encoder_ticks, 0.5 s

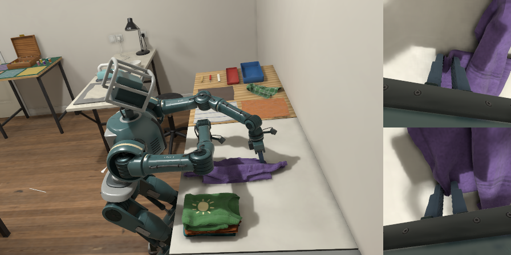R joints 93 10 -94 105 -88 91 -85, 354 16 14, 1 -9 -100, 0 -100 9, 15. L joints 98 1 -112 47 109 -70 -136, 616 3 15, 15 -10 -98, 0 -100 10, 16. Torso joints 253. Base. Camera 476 -1178 950, -13 85 -51, 99 6 -14
3103,2166,980,3246,1045,3086,1080,15,3166,2054,773,2588,3292,1251,505,16,253,0,0,2048

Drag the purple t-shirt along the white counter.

3103,2180,977,3255,1046,3089,1076,5,3159,2042,780,2572,3294,1252,502,4,252,0,0,2048
